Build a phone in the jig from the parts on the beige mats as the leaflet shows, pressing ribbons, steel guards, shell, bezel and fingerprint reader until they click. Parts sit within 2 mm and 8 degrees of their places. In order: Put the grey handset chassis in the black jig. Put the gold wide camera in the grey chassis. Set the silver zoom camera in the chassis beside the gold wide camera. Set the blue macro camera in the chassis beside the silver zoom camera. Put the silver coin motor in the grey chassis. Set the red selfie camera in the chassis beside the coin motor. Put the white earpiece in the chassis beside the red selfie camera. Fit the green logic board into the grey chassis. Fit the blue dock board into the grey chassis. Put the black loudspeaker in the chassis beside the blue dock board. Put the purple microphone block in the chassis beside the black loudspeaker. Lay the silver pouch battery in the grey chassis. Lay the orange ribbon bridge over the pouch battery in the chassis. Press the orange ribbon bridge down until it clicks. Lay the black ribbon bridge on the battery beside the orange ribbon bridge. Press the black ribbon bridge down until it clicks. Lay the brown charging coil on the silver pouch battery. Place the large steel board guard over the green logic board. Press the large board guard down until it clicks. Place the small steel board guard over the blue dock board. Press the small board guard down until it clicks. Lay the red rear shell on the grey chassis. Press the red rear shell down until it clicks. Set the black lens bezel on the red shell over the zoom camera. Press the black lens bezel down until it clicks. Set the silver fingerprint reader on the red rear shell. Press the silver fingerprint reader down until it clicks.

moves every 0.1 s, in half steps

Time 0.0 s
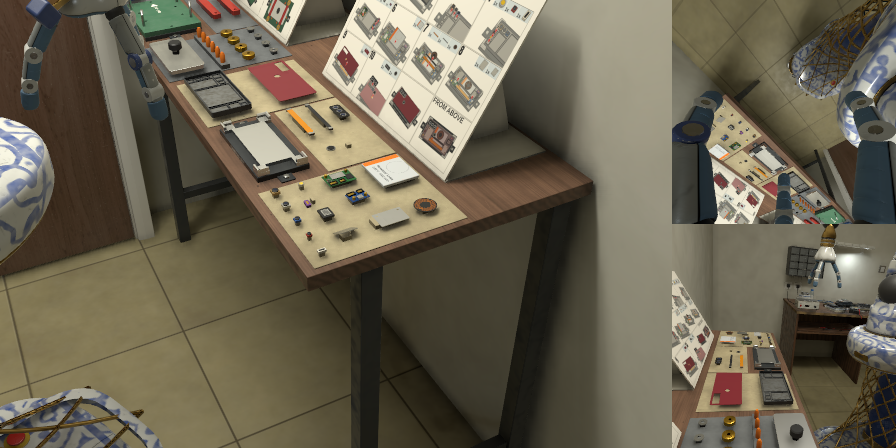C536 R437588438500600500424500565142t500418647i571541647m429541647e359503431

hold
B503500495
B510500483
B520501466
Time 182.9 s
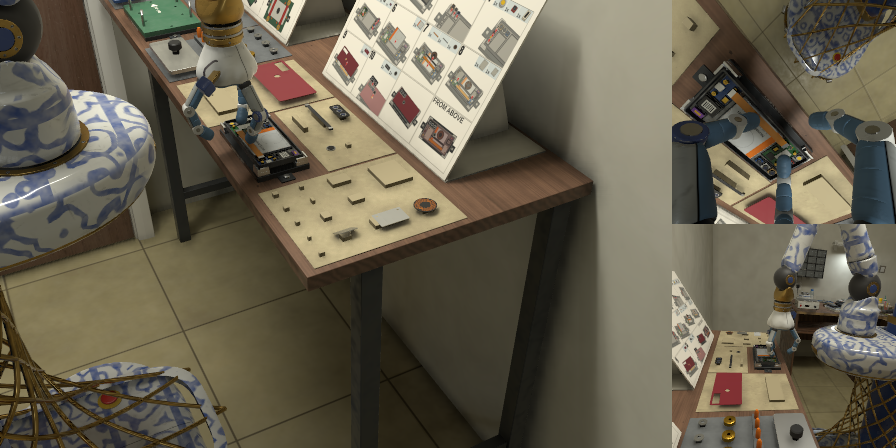C536 R458646513500600497426502567061t500462641i534519640m467519641e429510493

R508502471511500509500e520502463
R506504474511500509500e521504465
R504504484508500506500e521504470
R504506491507500505500e518506477
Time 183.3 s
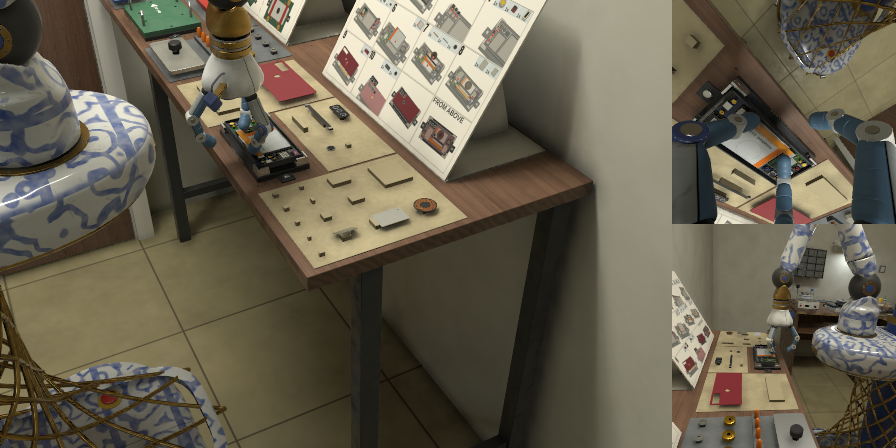C536 R459646508495600505426493567061t500462641i534519640m467519641e434510485

hold
hold
Rt500499500
Rt500499500
hold
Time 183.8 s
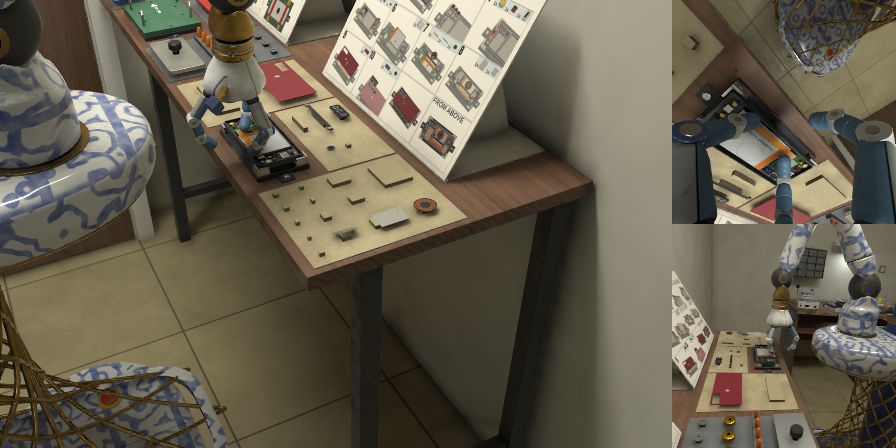C536 R459647507493600506426491567061t500462640i534519640m467519641e435510484

hold
R502502501t500499500
Rt500498500
R502500501
R500494500t500498501
R502490501
R504492502499500497500t500501500
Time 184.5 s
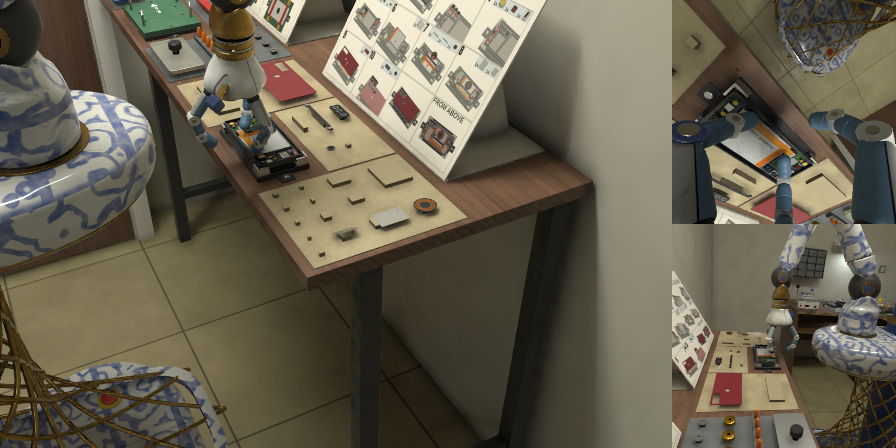C536 R460646508493600506426491567062t500460641i534519640m467519641e434510484

R509500504497500497500
R514504508494500493500
R518504510490500492500
R514502508492500492500
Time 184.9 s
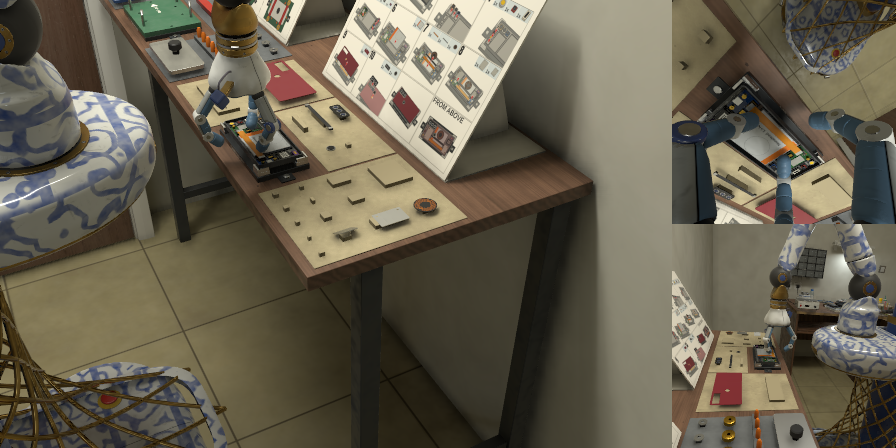C536 R462646509498600502426497567061t500461640i534519640m467519641e433510488

R510502507494500493500
hold
R501500503499500497500
hold
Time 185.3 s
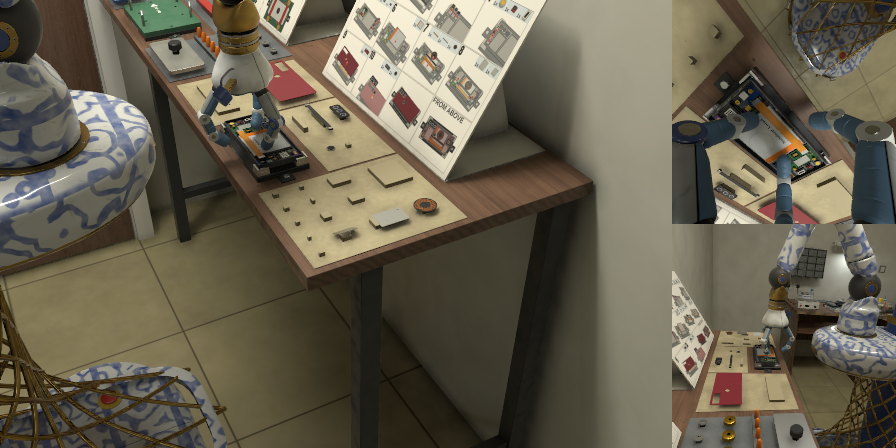C536 R464646510501600500426501567061t500461640i534519640m467519641e433511491

hold
hold
R497490501498500499500
R494482504
R482482516496498498500
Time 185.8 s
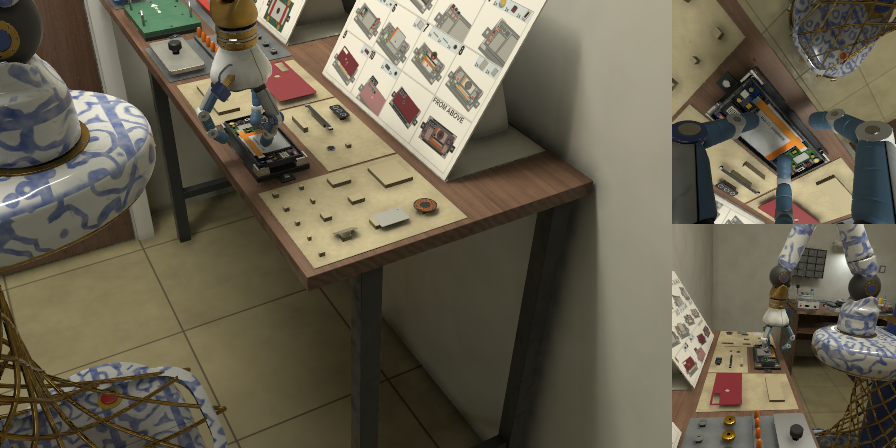C536 R463644510501600499426502567061t500461640i534519640m467519641e430510491

R471490527496498500500
R468504530494498500500
R476516520494498500500
R486520512
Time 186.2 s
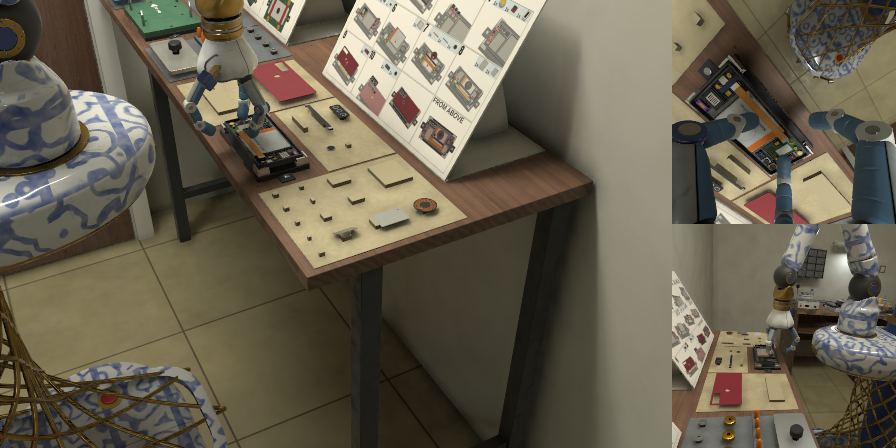C536 R458645515502600495425505566061t500461640i534519640m467519641e427509496

R496516505498498499500
R500510500
hold
R500500500
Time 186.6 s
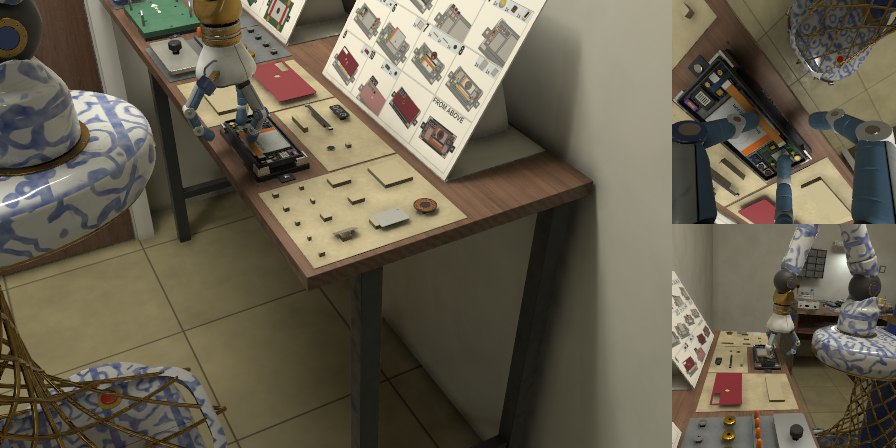C536 R457647516502600494425506565061t500461640i534519640m467519641e428511498

hold
hold
R500504500
R500506500
R500508500
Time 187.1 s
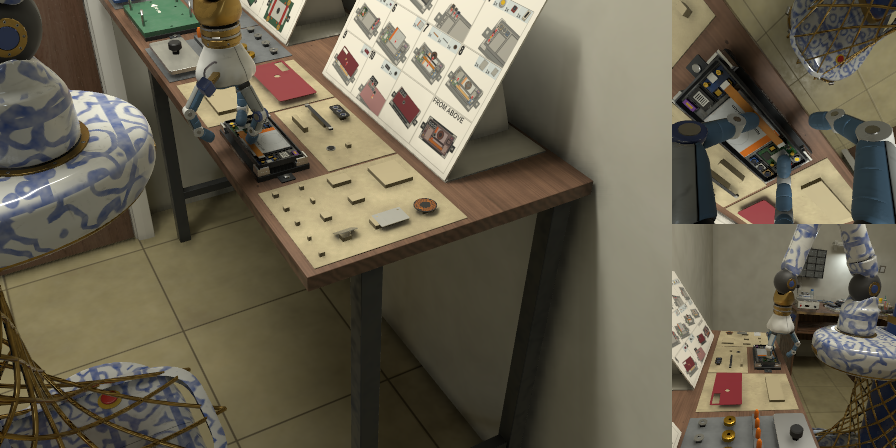C536 R457648516503600494425506565061t500461640i534519640m467519640e429511499

R500510500
R498512499
R498516499
R498518499t500500501m499501502
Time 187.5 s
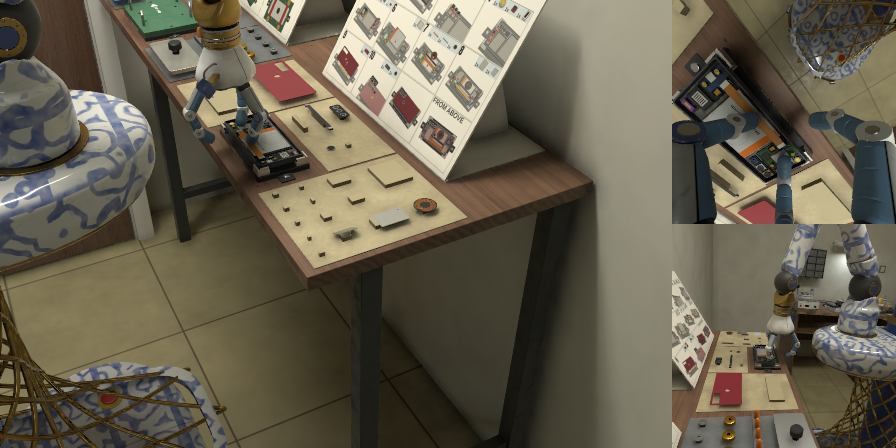C536 R457648516503600495425506566061t500461640i534519640m467519639e429511499

R498520499m498501503
R499520497
Rm498501504
Rt500501502
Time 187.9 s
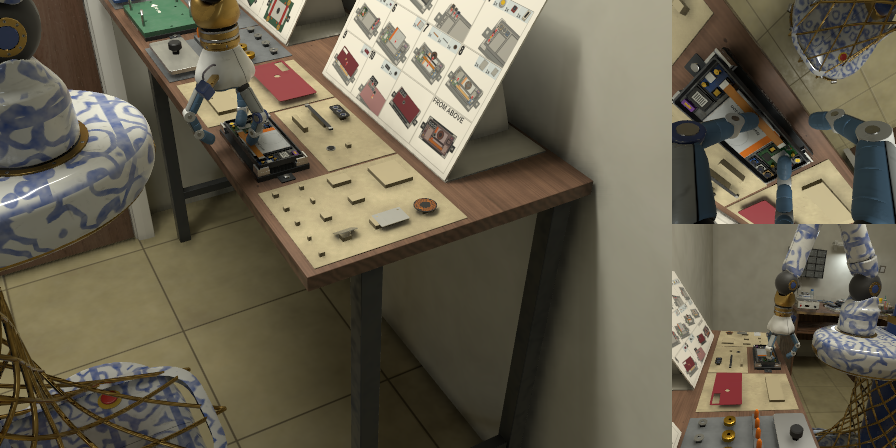C536 R457648516504600495425507566061t500461640i534519640m467519638e429511500

Rm497501505
R500518500
R500510500
R498500499m496501505
R499492497
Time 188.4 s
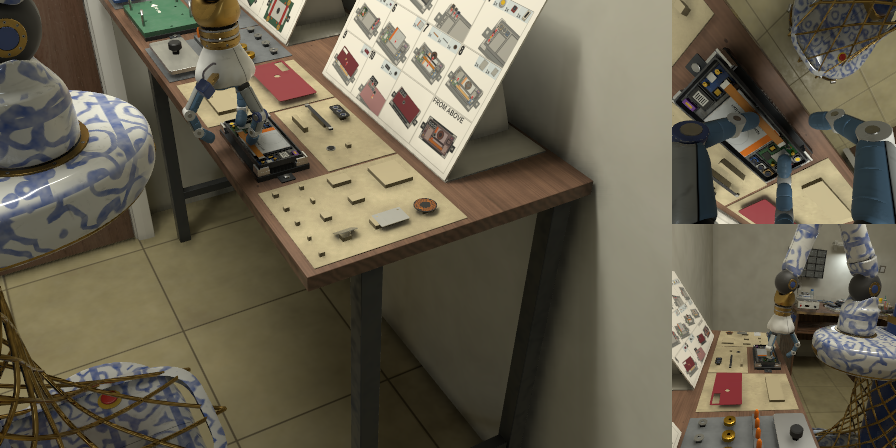C536 R457648516504600495425506566061t500461641i534519640m468519641e428511499

R501488498
R502490501t500500499
Rm501500498
Rm502499497
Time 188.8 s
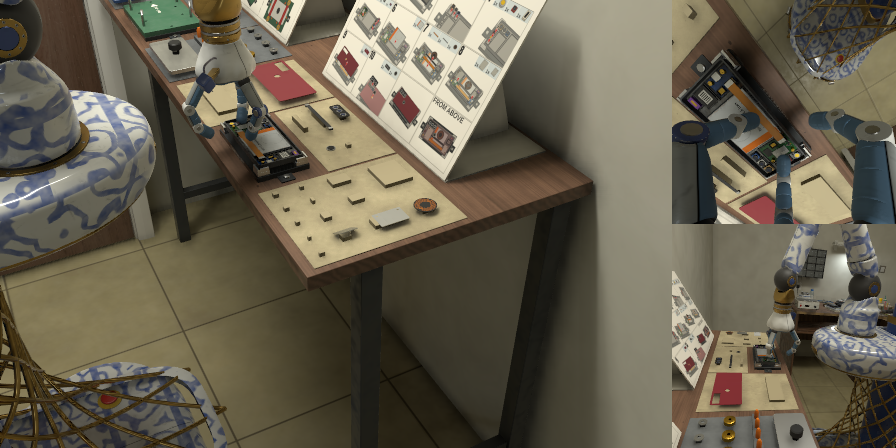C536 R457646516503600494425506565063t500462641i534519640m464520643e428510497

hold
hold
R502492501
R506486502500498500500
R518484510502496501500
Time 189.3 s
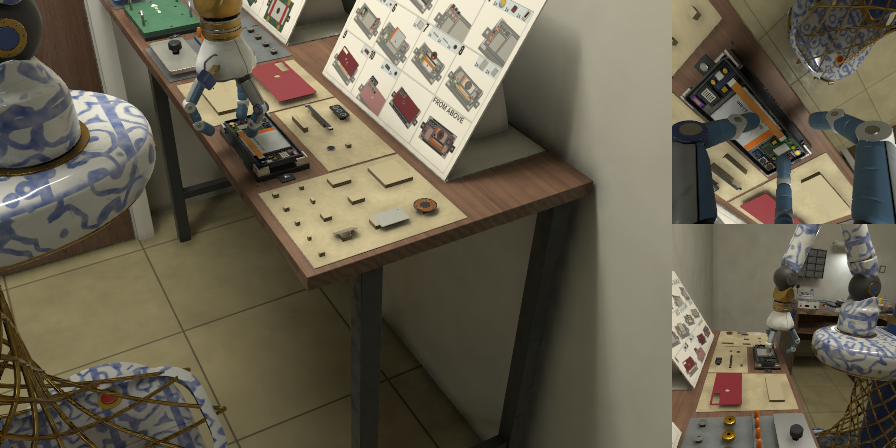C536 R458644516503600494424506565061t500462641i534519640m466519641e427510497

R533486520502494501500t500501498i497499497m502499497
R546490530502494501500t500506494i493496492m507496492
R556494537502496501500t500511493i490494493m510494493
R564496540504496500500i490494495m510495495
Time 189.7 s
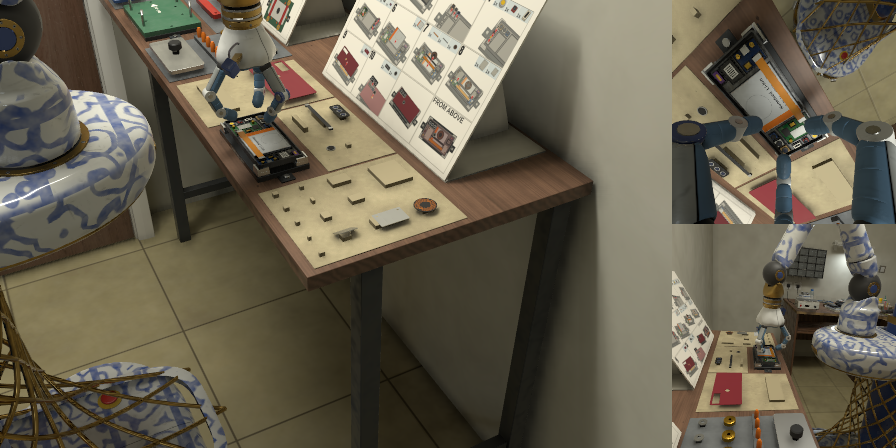C536 R467642522502600495422505562047t500468635i527516634m473516635e431511497

R569498542504494500500t500506497i492495498m509495498
R569500542i490494500m509495499
R566504543502496501500t500503499i496498500m505497499
R563510542502494501500t500505500i496498500m505497500
